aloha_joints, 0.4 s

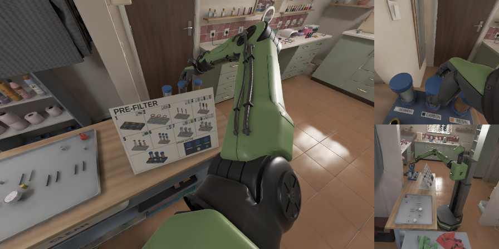R joints -46 120 65 23 162, 579 -563 157, 26 38 -89, 83 -56 0, 50, tips 16 14 124, 24 79 126, 6 80 125, -10 43 56. Torso joints 630. Base. Head -49 48. Camera 102 -59 563, 44 -50 -75, -75 -66 0
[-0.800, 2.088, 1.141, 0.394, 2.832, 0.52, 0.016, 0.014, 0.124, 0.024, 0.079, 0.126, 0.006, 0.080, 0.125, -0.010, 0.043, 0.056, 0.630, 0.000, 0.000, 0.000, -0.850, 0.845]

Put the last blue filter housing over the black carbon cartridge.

[-0.786, 2.071, 1.159, 0.380, 2.859, 0.38, 0.016, 0.020, 0.124, 0.024, 0.075, 0.125, 0.006, 0.076, 0.125, -0.010, 0.043, 0.056, 0.630, 0.000, 0.000, -0.001, -0.849, 0.845]
